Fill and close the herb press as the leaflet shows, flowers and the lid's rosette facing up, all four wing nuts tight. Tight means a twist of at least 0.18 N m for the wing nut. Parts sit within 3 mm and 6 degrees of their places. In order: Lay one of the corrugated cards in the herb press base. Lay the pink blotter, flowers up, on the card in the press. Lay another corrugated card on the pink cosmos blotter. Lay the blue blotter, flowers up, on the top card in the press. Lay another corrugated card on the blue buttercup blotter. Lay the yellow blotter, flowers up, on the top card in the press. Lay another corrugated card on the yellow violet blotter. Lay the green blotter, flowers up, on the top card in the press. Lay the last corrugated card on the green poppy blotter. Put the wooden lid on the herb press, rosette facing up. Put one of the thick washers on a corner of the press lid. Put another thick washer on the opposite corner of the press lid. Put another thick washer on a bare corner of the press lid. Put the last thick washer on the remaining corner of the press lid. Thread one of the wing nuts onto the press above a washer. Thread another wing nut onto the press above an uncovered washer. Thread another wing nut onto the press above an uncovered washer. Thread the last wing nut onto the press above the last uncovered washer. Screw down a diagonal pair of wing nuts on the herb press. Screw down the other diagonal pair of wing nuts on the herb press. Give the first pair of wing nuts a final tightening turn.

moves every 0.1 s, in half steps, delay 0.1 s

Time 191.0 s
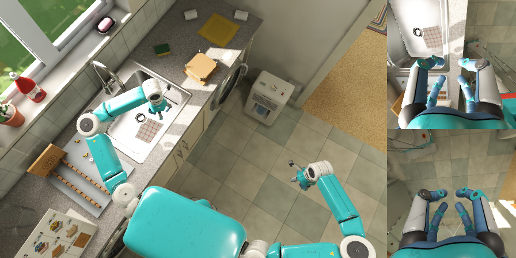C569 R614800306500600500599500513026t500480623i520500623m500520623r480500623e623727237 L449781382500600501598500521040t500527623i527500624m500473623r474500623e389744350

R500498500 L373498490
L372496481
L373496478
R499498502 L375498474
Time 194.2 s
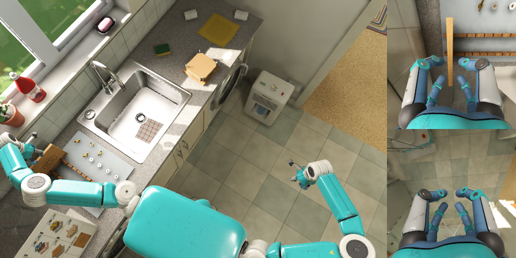C569 R614801306500600500599500513026t500480623i520500623m500520623r480500623e623726237 L299803332500600500597500522040t500527623i527500624m500473623r474500623e351737283

L497532503
L497534501
L500532500
L500524500e497512503
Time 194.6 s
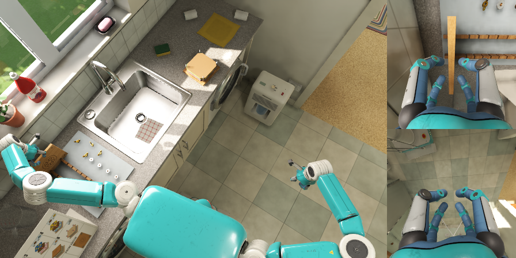C569 R614801306500600500599500513026t500480623i520500623m500520623r480500623e623726237 L298810333500600500597500523040t500527623i527500624m500473623r474500623e351738285

L501512498e496510499
hold
hold
L500498500
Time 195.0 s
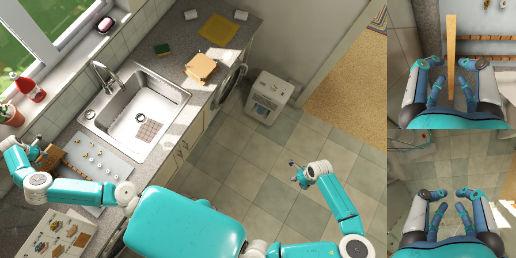C569 R614801306500600500599500513026t500480623i520500623m500520623r480500623e623727237 L298813333500600500597500523040t500527623i527500624m500473623r474500623e350740285

Lt500496500i495500500m500505500r504500500
Lt500495500i494500500m500506500r505500500
Lt500495500
Lt500495500i494500500m500506500r505500500
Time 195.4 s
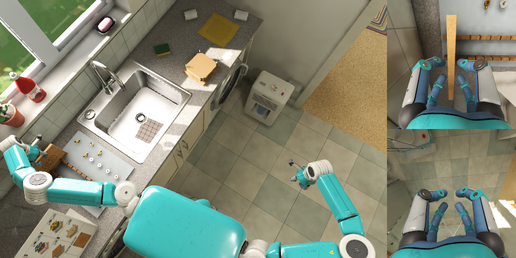C569 R614801306500600500599500513026t500480623i520500623m500520623r480500623e623727237 L298813333500600500597500523032t500523623i523500624m500477624r477500623e350740286

Lt500495500i494500500m500506500r505500500
Lt500495500i494500500m500506500r505500500
Lt500495500i494500499m500506499r505500500
Lt500495500i494500499m500506499r505500500
